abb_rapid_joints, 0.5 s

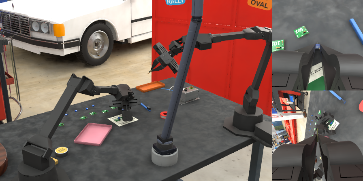R joints 62 -12 110 -24 41 -56, 310 -118 255, 55 47 -69, -54 -43 -72, 1. L joints 59 51 59 -40 43 -115, 473 -45 11, 64 -20 -75, -30 -95 0, 9. Camera -1039 641 783, 83 -42 -38, -45 -89 -1
T_ROB_R: MoveAbsJ [61.6,-12.4,109.8,-23.5,40.7,-55.5], vmax, fine, tool0;
T_ROB_R: g_MoveTo 1.1;
T_ROB_L: MoveAbsJ [59.1,51.4,59.2,-40.2,43.4,-115.0], vmax, fine, tool0;
T_ROB_L: g_MoveTo 8.9;

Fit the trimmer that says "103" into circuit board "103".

T_ROB_R: MoveAbsJ [67.2,-16.9,116.1,-26.4,39.0,-51.1], vmax, fine, tool0;
T_ROB_R: g_MoveTo 0.0;
T_ROB_L: MoveAbsJ [56.0,47.6,55.9,-29.9,46.5,-108.3], vmax, fine, tool0;
T_ROB_L: g_MoveTo 4.0;
